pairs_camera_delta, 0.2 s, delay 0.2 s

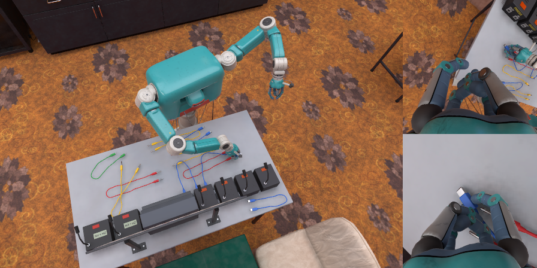R 231 133 1793, 48 39 78, -87 22 43, 0, tips 0 16 96, 12 0 122, 0 -16 73, -12 0 122. L 443 -221 1667, 4 79 61, 10 61 -79, 0, tips 0 -16 97, 12 0 123, 0 16 73, -12 0 123. Base. Camera 1659, 1 -47 -88

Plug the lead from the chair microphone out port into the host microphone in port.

R: position x=-12 y=-7 z=-20 rotation rx=+0.0 ry=+0.2 rz=+0.5 thumb thumb_x=+0 thumb_y=+7 thumb_z=-11 index index_x=-13 index_y=+0 index_z=-7 middle middle_x=+0 middle_y=-1 middle_z=+5 ring ring_x=+13 ring_y=+0 ring_z=-7 | L: position x=+0 y=+0 z=+0 thumb thumb_x=+0 thumb_y=-8 thumb_z=-13 index index_x=+0 index_y=+0 index_z=+0 middle middle_x=+0 middle_y=+1 middle_z=+5 ring ring_x=+0 ring_y=+0 ring_z=+0 | base forward=+0 left=+0 turn_left=+0.0
